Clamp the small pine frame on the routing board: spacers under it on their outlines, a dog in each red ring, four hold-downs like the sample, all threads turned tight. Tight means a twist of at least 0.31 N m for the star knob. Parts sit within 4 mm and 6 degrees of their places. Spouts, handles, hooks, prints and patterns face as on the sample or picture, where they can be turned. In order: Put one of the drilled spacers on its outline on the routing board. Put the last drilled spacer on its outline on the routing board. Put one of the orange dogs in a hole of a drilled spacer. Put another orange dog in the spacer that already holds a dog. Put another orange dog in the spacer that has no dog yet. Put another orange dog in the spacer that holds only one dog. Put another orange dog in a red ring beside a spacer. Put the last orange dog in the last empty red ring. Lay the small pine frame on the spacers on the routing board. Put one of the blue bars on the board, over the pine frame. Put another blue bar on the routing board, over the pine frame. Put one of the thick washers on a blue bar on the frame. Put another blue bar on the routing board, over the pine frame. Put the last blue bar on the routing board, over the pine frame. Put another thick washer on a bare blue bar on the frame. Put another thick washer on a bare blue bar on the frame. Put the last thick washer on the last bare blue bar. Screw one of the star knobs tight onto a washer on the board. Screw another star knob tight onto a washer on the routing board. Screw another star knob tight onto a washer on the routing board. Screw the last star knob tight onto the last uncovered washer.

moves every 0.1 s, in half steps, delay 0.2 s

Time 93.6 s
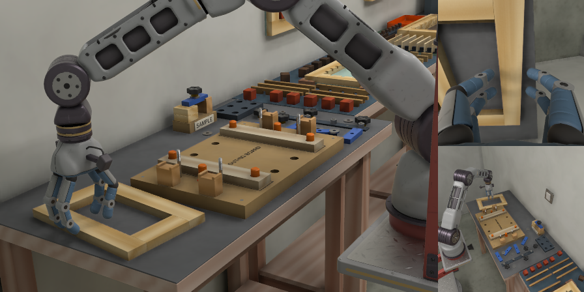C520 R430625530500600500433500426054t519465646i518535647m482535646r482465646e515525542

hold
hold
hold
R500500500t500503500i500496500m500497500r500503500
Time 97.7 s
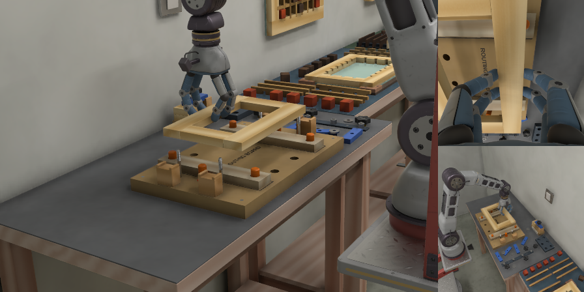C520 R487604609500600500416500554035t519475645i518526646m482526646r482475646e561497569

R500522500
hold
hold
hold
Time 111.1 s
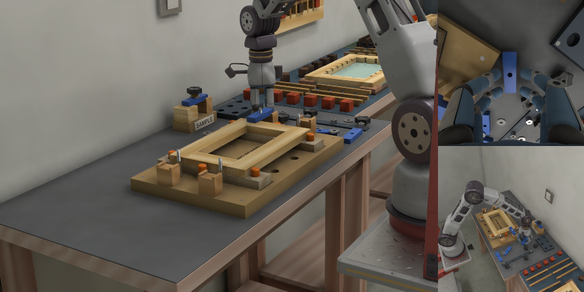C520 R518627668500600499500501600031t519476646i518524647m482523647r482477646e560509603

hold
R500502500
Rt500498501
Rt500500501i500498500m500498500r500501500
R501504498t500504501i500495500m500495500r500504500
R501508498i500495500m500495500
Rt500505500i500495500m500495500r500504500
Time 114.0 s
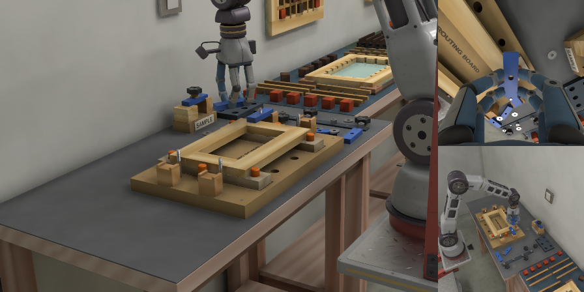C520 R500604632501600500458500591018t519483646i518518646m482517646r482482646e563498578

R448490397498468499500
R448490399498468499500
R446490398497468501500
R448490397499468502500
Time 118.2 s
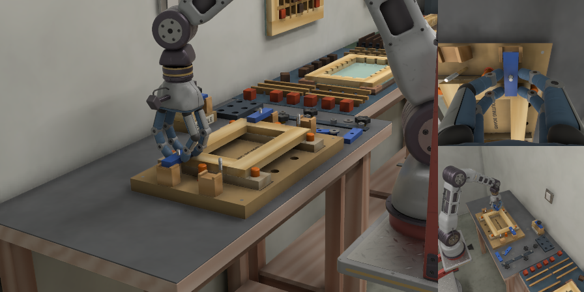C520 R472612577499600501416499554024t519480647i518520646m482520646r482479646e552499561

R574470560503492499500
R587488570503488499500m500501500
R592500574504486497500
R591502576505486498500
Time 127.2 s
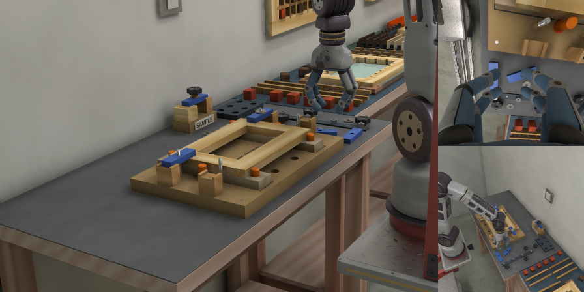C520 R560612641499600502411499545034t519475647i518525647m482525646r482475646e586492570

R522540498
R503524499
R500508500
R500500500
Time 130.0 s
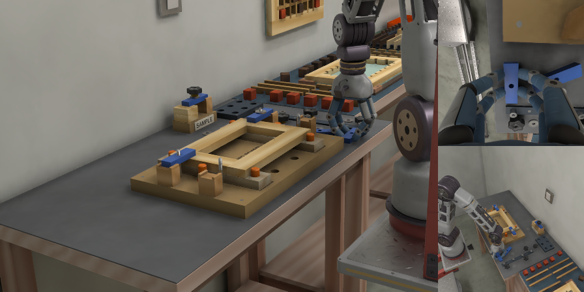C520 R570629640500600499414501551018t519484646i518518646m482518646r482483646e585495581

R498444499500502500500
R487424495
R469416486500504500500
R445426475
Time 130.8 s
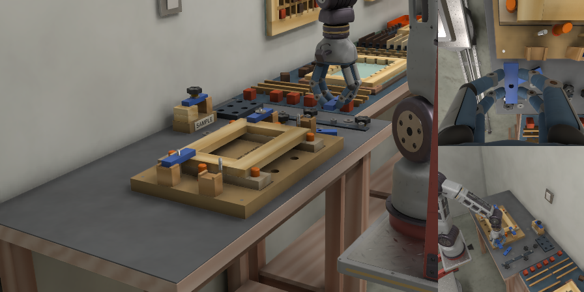C520 R557606635501600500416500554018t519484646i518518646m482518646r482483646e589491563

R420496464499502502500
R442504473
R466510484
R483508493
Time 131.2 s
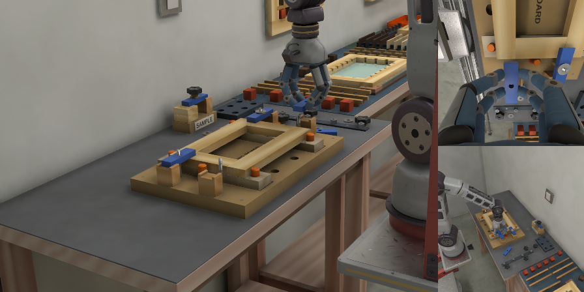C520 R539604627501600500417500556018t519484646i518518646m482518646r482483646e587491562

hold
hold
hold
hold
hold
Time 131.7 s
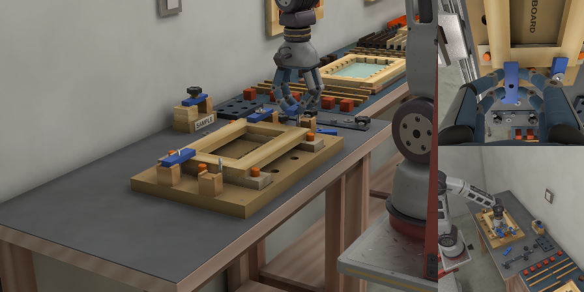C520 R536606625500600500417500556018t519484646i518518646m482518646r482483646e585491563

R500502500
R500504500499500497500
R500508500
R500510500
R503510499
R501510498
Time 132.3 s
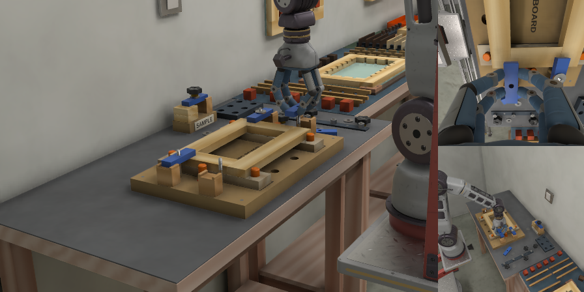C520 R536606625501600500417501556018t519484646i518518646m482518646r482483646e584491564

R500512500
R500512500
R500512500
R500510500
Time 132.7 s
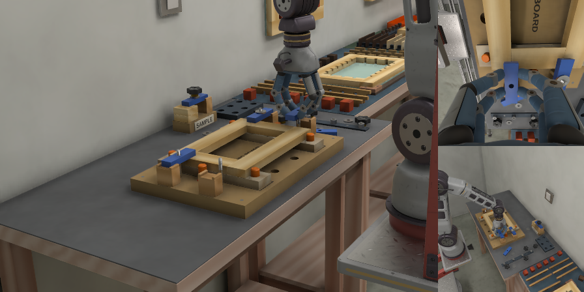C520 R536608625501600500417501556018t519484646i518518646m482518646r482483646e583492565

R500512500
R500510500
R499512502
R500510500
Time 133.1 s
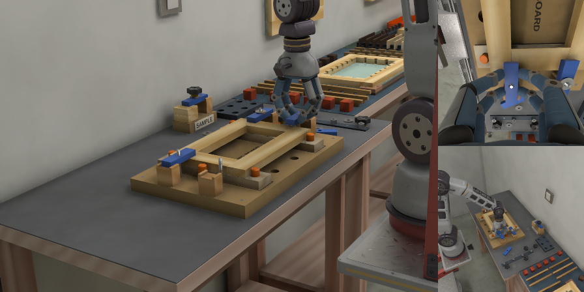C520 R536611625501600499417501556018t519484646i518518646m482518646r482483646e582492566

hold
hold
hold
Rt500510496i500485494m500485494r500515494
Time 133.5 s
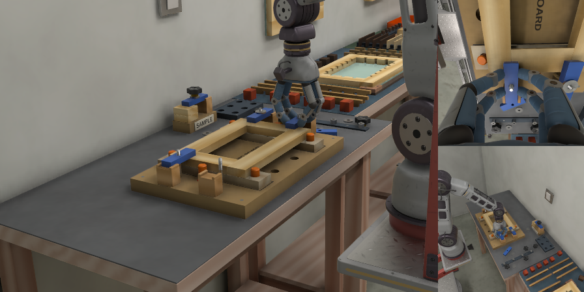C520 R536613625501600500417501556019t519483646i518518646m482518646r482483646e582492567

R500498500t500502499i500496499m500496499r500504499
Rt500499500i500501500m500501500r500499500
hold
Rt500499500
R500498500i500501500m500501500r500499500
R500484500t500497500i500503500m500503500r500497500
R503470504500504500500t500495500i500505500m500506500r500494500
R513462518502520501500t500495500m500504500r500495500
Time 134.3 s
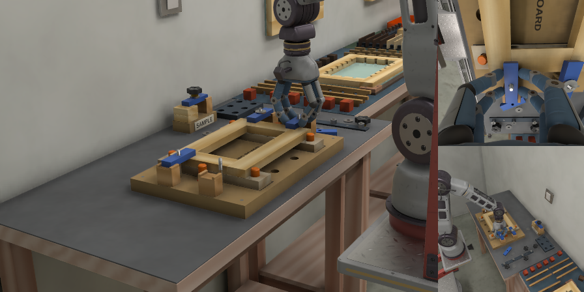C520 R536613625501600500417501556024t519481646i518521646m482520646r482480646e582492567

R524462536502538501500
R533476548500552500500
R539496555500562500500
R541510558500566500500
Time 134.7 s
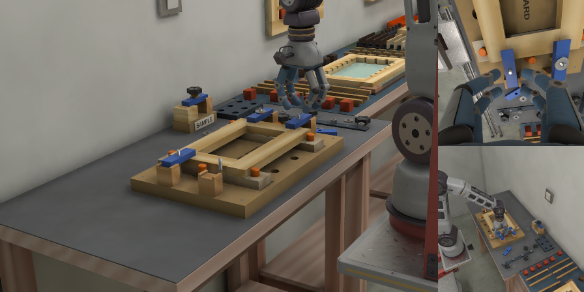C520 R539606629501600500425500567033t519476646i518525646m482525646r482476646e585491565

R541516558500566500500
R538524557500564500500
R536532551500564500500
R528548538501560498500
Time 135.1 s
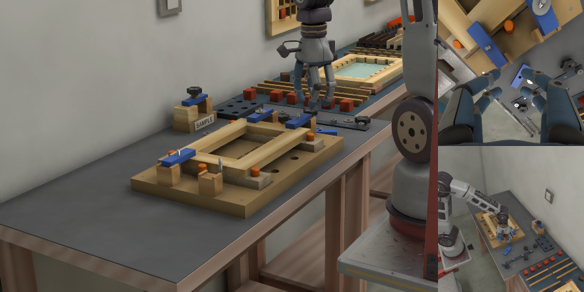C520 R548607642500600499469501595034t519475646i518525646m482525646r482475646e584492571

R518558526501552498500
R507554513500532500500
R503540504502512501500
R501522498
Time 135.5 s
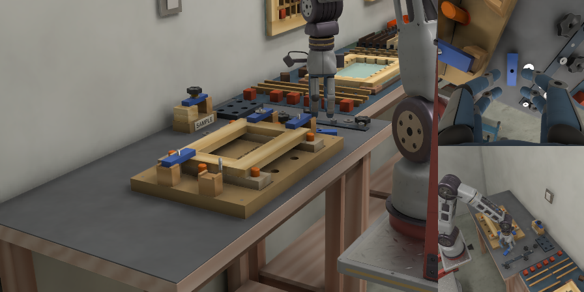C520 R553618649501600499509501600034t519475646i518525646m482525646r482475646e581495581

hold
R500500500500500500500
hold
R500502500
R500508500
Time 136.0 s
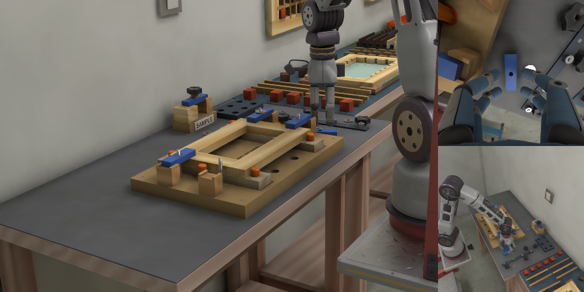C520 R553622649500600500511500599034t519475646i518525646m482525646r482475646e580496584

R500514500
R500524500
R500528500500502500500
R499526502
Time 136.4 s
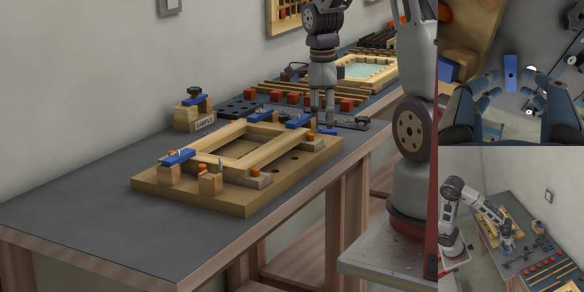C520 R553624650500600500511500599034t519475646i518525646m482525646r482475646e580496585

R500520500
R500512500
hold
hold
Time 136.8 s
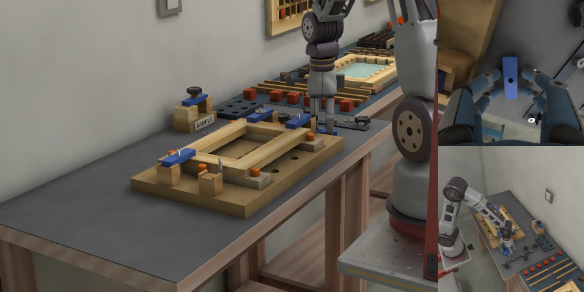C520 R553629650500600499512500599034t519475646i518525646m482525646r482475646e578498589

R500500500t500501500i500499500m500499500r500501500
R501502498t500504500i500495500m500496500r500505500
Ri500492500r500504500
Rt500504500i500496500m500496500r500504500
Rt500504500i500496500m500496500r500504500
Rt500504500i500496500m500496500r500504500
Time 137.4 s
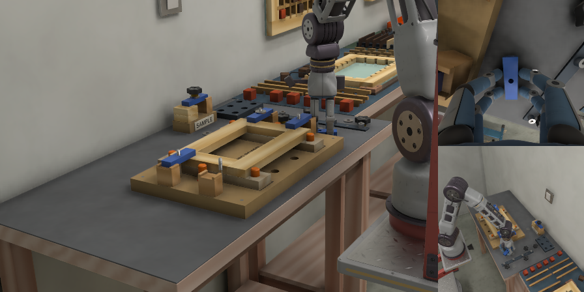C520 R554629649500600500512500599025t519479646i518520646m482521646r482479646e578498589

Rt500499500m500496500r500504500
Rt500503499i500494498m500495499r500505499
Rt500510496i500486494m500486495r500514495
R500498500t500517493i500478490m500478490r500523490
R500490500t500517493i500477490m500477490r500524489
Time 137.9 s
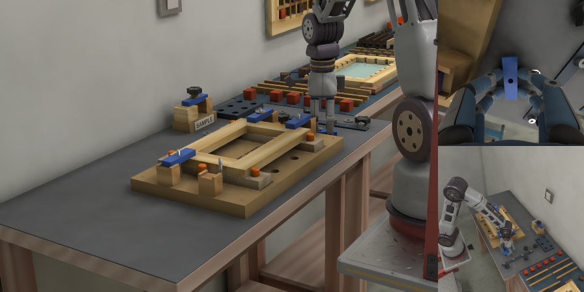C520 R554629649500600500512500599022t519480647i518518647m482519647r482481647e578498589

R500476500i500478490m500478490
R500454500500498500500
R497432501500494500500r500522490
R485414494500488500500
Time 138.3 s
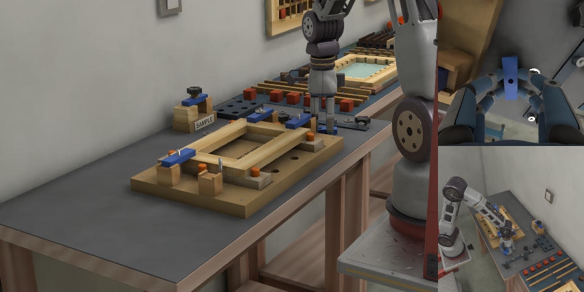C520 R554627649500600500512500599018t519482646i518517646m482517646r482483646e579497588

R468410483500480500500
R441434466500474500500
R417468451498470499500
R407490441498466499500
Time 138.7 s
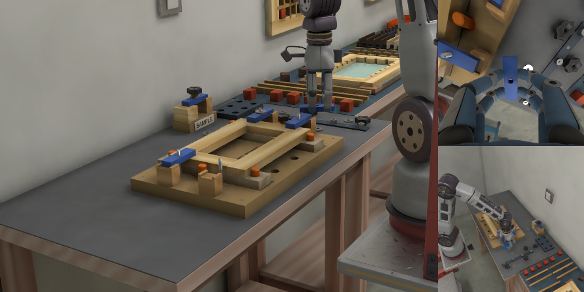C520 R550610648500600500503500600018t519482646i518517646m482517646r482483646e582494577

R408496435500466500500
R411498429499468502500
R415498425499468502500
R421496419499468502500
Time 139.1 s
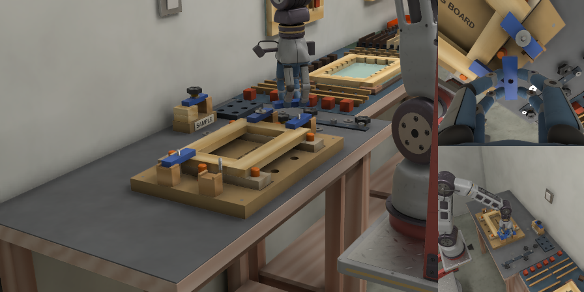C520 R532606636501600500480500598018t519482646i518517646m482517646r482483646e579493572

R426496415499468502500
R430496410499466502500
R436496409497466501500
R442496405498468499500
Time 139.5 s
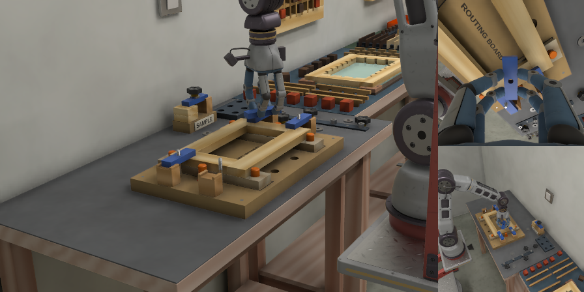C520 R515605620501600500458500591018t519482646i518517646m482517646r482483646e576493567

R447498401500468500500
R451498397499468502500
R458498396497468501500
R466496393497468501500
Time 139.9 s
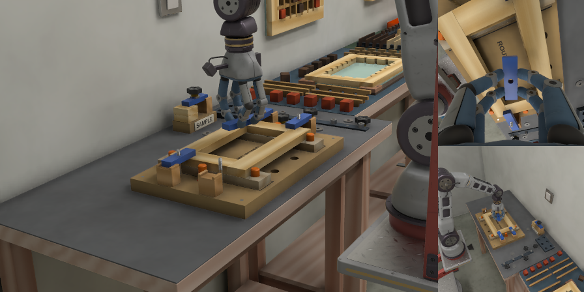C520 R503605600501600501437500578018t519482646i518517646m482517646r482483646e574493563

R472496392499472502500
R477496395499478502500
R483500405497486501500
R490506431
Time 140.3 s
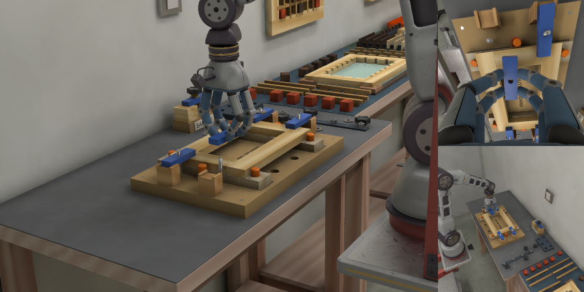C520 R495604577501600501421500562018t519482646i518517646m482517646r482483646e573492558

R494510460
R498508483500500500500
hold
hold
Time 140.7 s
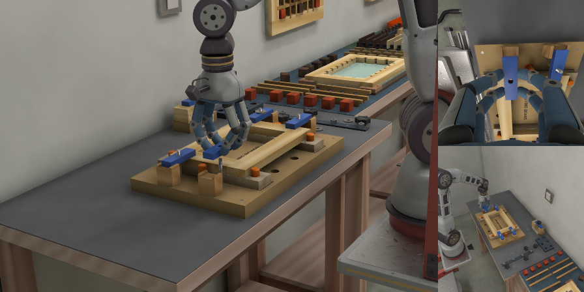C520 R493605562501600500418500557018t519482646i518517646m482517646r482483646e572493555

hold
R500500500498500499500
R499502502496502498500
R499506502496502498500
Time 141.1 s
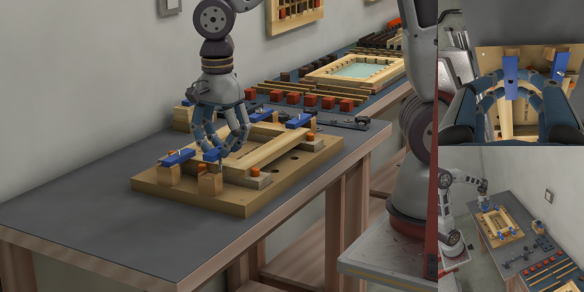C520 R493606562501600501418500557018t519482646i518517646m482517646r482483646e572493555

R499510502
R500510500
R500510500
R500512500
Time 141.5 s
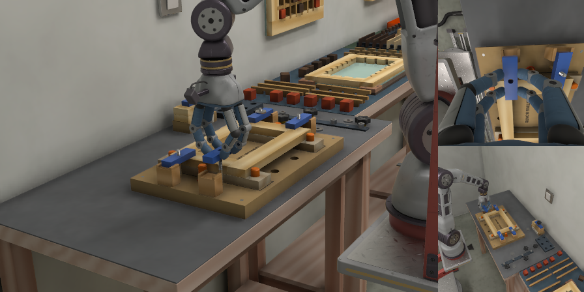C520 R492607562502600499418502557018t519482646i518517646m482517646r482483646e570493555

R500512500
R500512500
R500512500
R500512500
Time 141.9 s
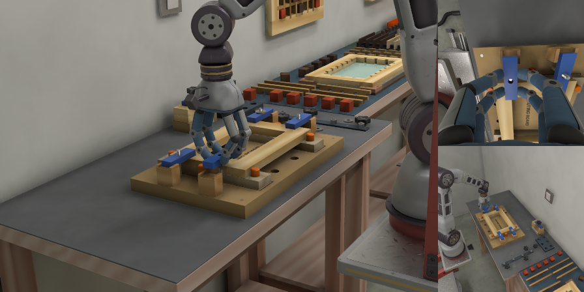C520 R492609562502600499418502557018t519482646i518517646m482517646r482483646e569493555

R500510500
R500510500
R500510500
R500508500
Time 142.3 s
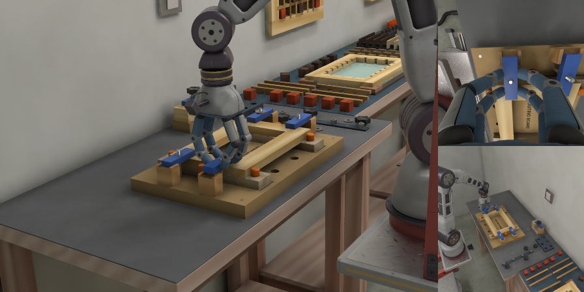C520 R492612562502600499418502557018t519482646i518517646m482517646r482483646e567494555

hold
hold
R500498500t500513495i500482493m500482493r500518492
Rt500505499i500493498m500493498r500507498
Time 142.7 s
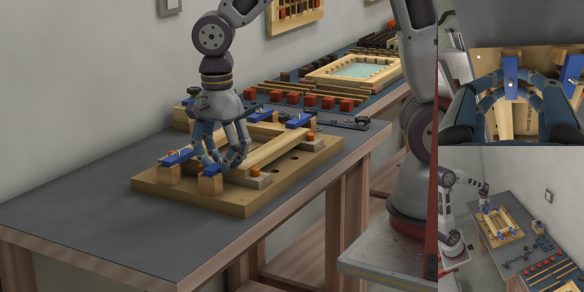C520 R492613562502600499418502557018t519482646i518517646m482517646r482483646e566494555

Rt500499500i500501500m500500501r500500501
Rm500501500r500499500
Rt500500499
R500496500t500500499i500500499m500501499r500500499
R500482500t500498500i500502500m500502500r500498500
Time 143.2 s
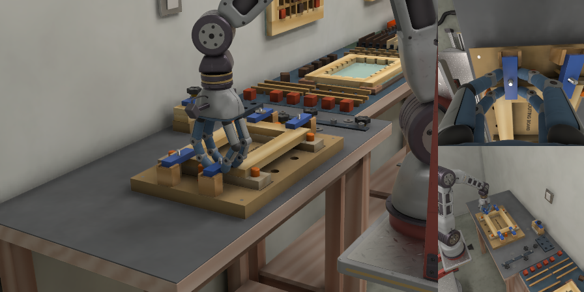C520 R492613562502600499418502557022t519480646i518519646m482519647r482481647e567494555

R502468505t500497500i500503500m500503500r500497500
R512456529i500504500
R524454556501502498500m500502500r500498500
R535464582501504498500i500502500m500502500
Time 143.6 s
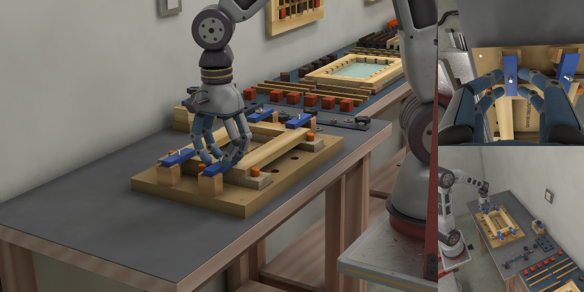C520 R493610562502600499418502557025t519479646i518520646m482521646r482479646e569493555

R540482599503506499500r500499500
R543492605504506497500t500499500r500499500
R545496606504506497500
R545496606504508497500
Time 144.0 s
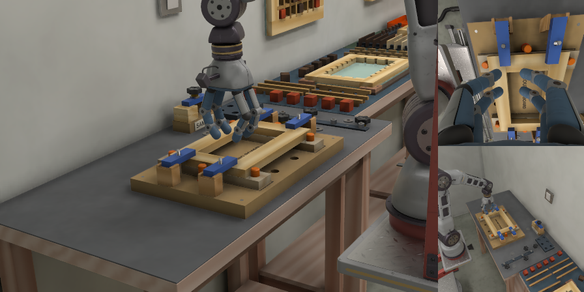C520 R499602578502600499420502559030t519477646i518523646m482523646r482477646e576492557

R546496604505508496500
R546498604505508496500
R549500603505506496500
R552502601505506498500
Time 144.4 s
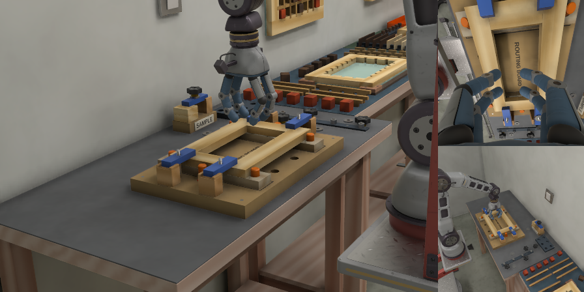C520 R509601600504600500423503563031t519476646i518523646m482524646r482477647e579492561

R558506599505508498500
R565510594504508497500
R568514589505508496500
R572514586506506497500
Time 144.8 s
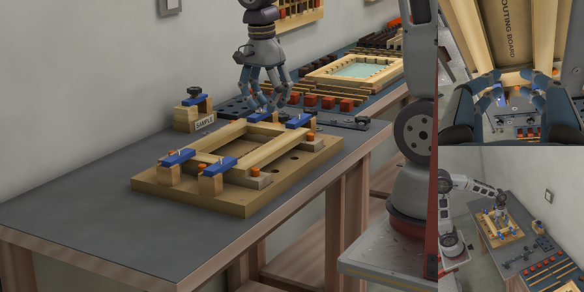C520 R520602621505600503426502567031t519476646i518523646m482524646r482477647e578492566

R573516587506506497500
R574516585504508497500
R574516585504508497500
R574522585504506497500
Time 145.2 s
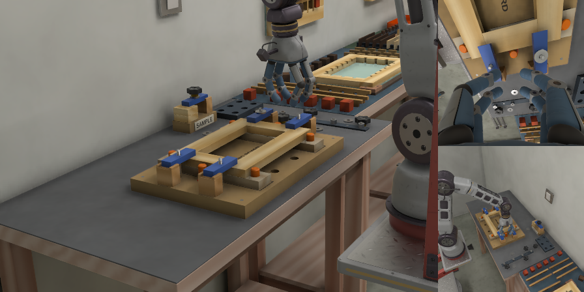C520 R535604639507600505430502571031t519476646i518523646m482524646r482477647e579493572

R570530581504506497500
R556550564504506497500
R540564544
R519562524
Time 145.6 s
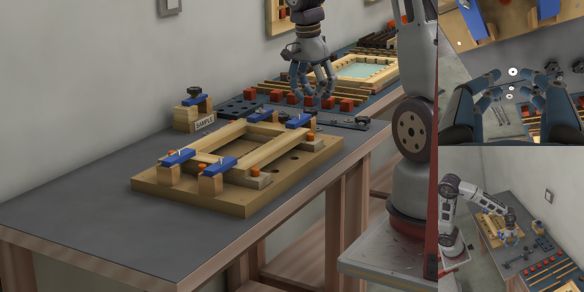C520 R550609657509599506433502575031t519476646i518523646m482524646r482476647e579495582

R505546507503500499500
R500524500
hold
R500500500
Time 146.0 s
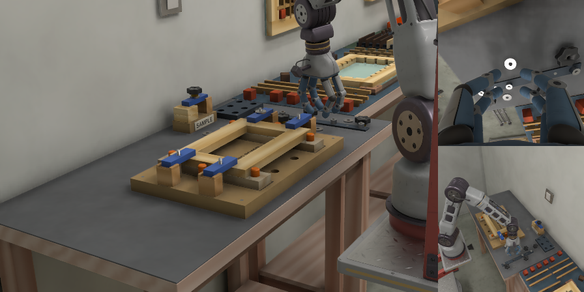C520 R556621663510599507435501576031t519476646i518523646m482524646r482476647e577499591

hold
R498502499t500500501i500500501m500499500r500502500
R498512499t500503500i500497500m500497500r500503500
R501522498i500495499m500494499r500506499
R501528498t500501500i500499500m500499500r500501500
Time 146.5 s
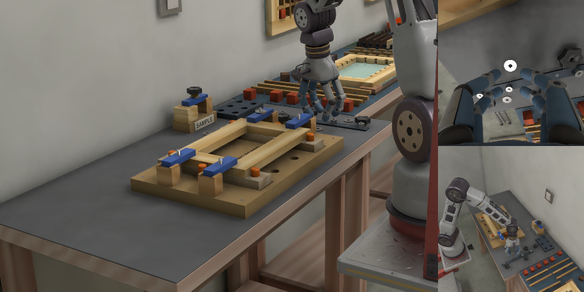C520 R556622663510599507435501576031t519476646i518523647m482523646r482477647e577499592

R500526500i500499500m500499500r500501500
R500518500t500507498i500490497m500491497r500510497
R500506500t500501500i500500501m500500501r500500501
Rt500503499i500497499m500497499r500504499
